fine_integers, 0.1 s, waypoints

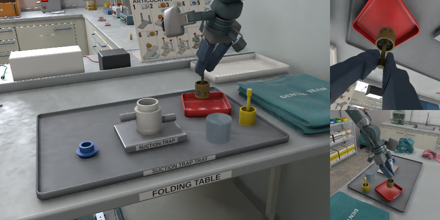R 750 -76 126, 46 -5 -89, 12 99 0, 11. Base. Camera 142 516 379, 73 -55 -40, -62 -79 -3
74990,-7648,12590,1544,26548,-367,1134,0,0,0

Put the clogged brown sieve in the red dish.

74966,-7704,12608,1540,26552,-365,0,111,55,-4
